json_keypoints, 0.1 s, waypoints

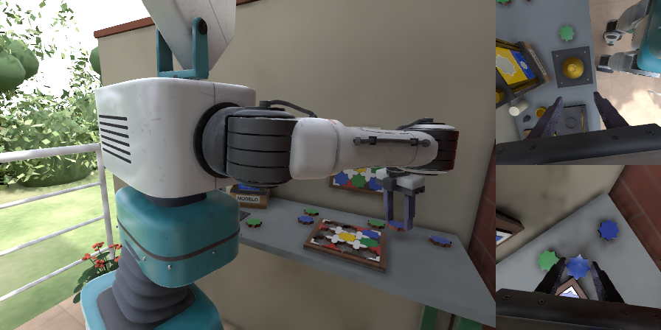R 660 -281 54, 19 -9 -98, -44 -90 0, 57. L 298 267 190, 0 0 -100, -95 -30 0, 70. Base. Camera -179 -454 390, 67 71 -22, 73 -69 2
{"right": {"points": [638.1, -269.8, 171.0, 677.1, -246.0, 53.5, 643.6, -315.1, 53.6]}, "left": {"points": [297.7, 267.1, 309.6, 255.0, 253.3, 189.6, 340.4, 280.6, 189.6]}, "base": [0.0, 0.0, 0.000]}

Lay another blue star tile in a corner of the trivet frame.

{"right": {"points": [596.5, -209.9, 175.4, 632.0, -189.5, 57.8, 603.3, -250.0, 57.7]}, "left": {"points": [298.3, 266.3, 309.6, 255.4, 252.6, 189.7, 340.8, 279.8, 189.5]}}
